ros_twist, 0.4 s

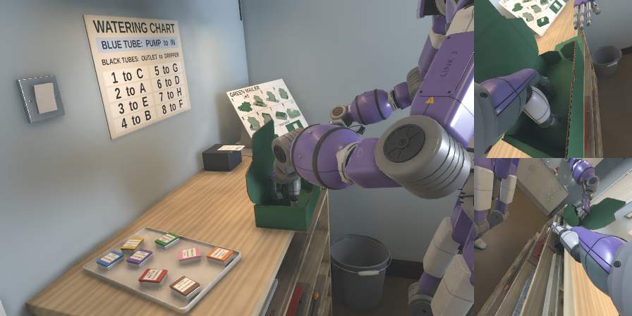R 334 -301 795, 19 21 -96, -1 98 21, 30, tips 56 104 75, 27 143 97, 5 153 101, -18 144 98. L 393 84 837, 0 0 -100, -55 83 0, 47, tips 16 -14 124, 24 -76 125, 6 -75 125, -10 -41 60. Base. Camera 173 869 1241, 39 -87 -30, -92 -37 -11

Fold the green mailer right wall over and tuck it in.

right_twist: {linear: {x: 0.015, y: 0.064, z: -0.100}, angular: {x: 0.06, y: -0.13, z: 0.15}}
right_gripper: {position: 0.030}
right_thumb: {thumb_x: 0.003, thumb_y: -0.001, thumb_z: 0.000}
right_index: {index_x: 0.000, index_y: 0.000, index_z: 0.000}
right_middle: {middle_x: 0.000, middle_y: 0.000, middle_z: 0.000}
right_ring: {ring_x: 0.000, ring_y: 0.000, ring_z: 0.000}
left_twist: {linear: {x: 0.000, y: 0.000, z: 0.000}, angular: {x: 0.00, y: 0.00, z: 0.00}}
left_gripper: {position: 0.032}
left_thumb: {thumb_x: 0.000, thumb_y: 0.000, thumb_z: 0.000}
left_index: {index_x: 0.000, index_y: 0.000, index_z: 0.000}
left_middle: {middle_x: 0.000, middle_y: 0.000, middle_z: 0.000}
left_ring: {ring_x: 0.000, ring_y: 0.000, ring_z: 0.000}
cmd_vel: {linear: {x: 0.000, y: 0.000}, angular: {z: 0.000}}
